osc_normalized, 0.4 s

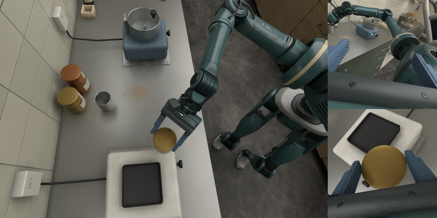R 574 -425 221, 76 0 -66, 0 -100 -1, 76. L 317 116 427, -22 -97 -7, -97 22 8, 110. Camera 697 -363 771, -33 -22 -92, -64 77 5

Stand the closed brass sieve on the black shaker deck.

[0.397, 0.066, -0.038, 0.002, -0.005, -0.105, -0.20, 0.000, 0.000, 0.000, 0.000, 0.000, 0.000, -1.00]
